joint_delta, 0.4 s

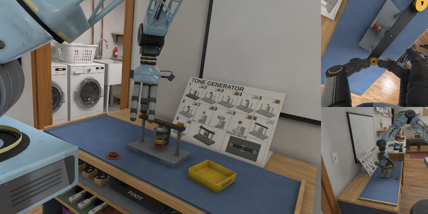R joints 42 44 65 114 -48 61 -163, 622 48 154, -8 -5 -100, -86 -51 9, 17, tips 0 -22 158, 30 94 176, 0 18 160, -30 95 176. Torso joints 522. Camera -99 -438 411, 84 48 -26, 52 -85 9

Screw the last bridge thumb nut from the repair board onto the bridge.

R494495487499510489545485t500507496m500488493r500500500
